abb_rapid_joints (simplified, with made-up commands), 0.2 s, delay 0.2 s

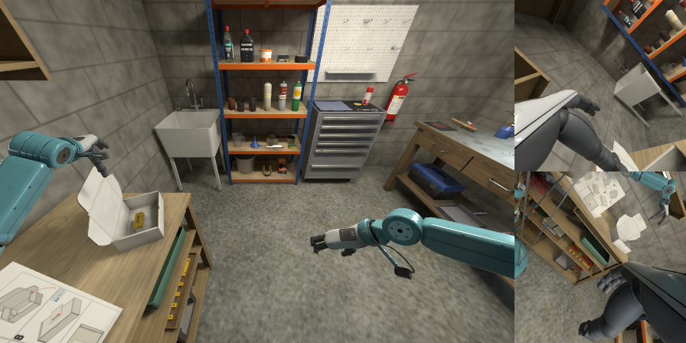R joints 79 51 -103 104 95 -35 -51, 429 -151 152, 21 0 -98, -1 100 0, 67, tips 16 6 124, 21 87 125, 4 88 125. L joints 13 59 17 98 27 -66 32, 491 628 352, 34 25 -91, -74 -53 -42, 96, tips 15 12 123, 21 -105 124, 4 -106 125. Torso joints 453. Base. Head 11 37. Camera 114 17 674, 78 16 -61, 20 -98 0
T_ROB_R: MoveAbsJ [78.8,50.8,-102.6,104.1,95.3,-34.8,-50.8], v10, fine, tool0;
T_ROB_R: g_MoveTo 66.6;
T_ROB_R: Set_thumb [15.5,5.8,124.2];
T_ROB_R: Set_index [21.2,87.2,125.3];
T_ROB_R: Set_middle [4.0,87.5,125.2];
T_ROB_L: MoveAbsJ [13.2,58.9,16.7,97.8,26.7,-65.7,32.0], v10, fine, tool0;
T_ROB_L: g_MoveTo 96.0;
T_ROB_L: Set_thumb [15.3,11.8,123.1];
T_ROB_L: Set_index [21.1,-105.3,124.4];
T_ROB_L: Set_middle [3.7,-106.1,125.4];
Set_torso [453.1];
Set_base [0.0,0.0,0.0];
Set_head [11.5,37.3];

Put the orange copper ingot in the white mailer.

T_ROB_R: MoveAbsJ [78.9,50.8,-102.6,104.3,95.1,-34.7,-50.4], v200, fine, tool0;
T_ROB_R: Set_thumb [15.6,5.4,124.2];
T_ROB_R: Set_index [21.2,87.4,125.3];
T_ROB_R: Set_middle [4.0,87.3,125.1];
T_ROB_L: MoveAbsJ [12.9,58.8,16.9,97.8,26.8,-65.6,31.9], v400, fine, tool0;
T_ROB_L: Set_thumb [15.4,11.6,123.6];
T_ROB_L: Set_index [21.0,-105.2,124.5];
T_ROB_L: Set_middle [3.8,-106.3,125.4];
Set_base [-18.6,14.2,4.6];
Set_head [11.4,37.4];
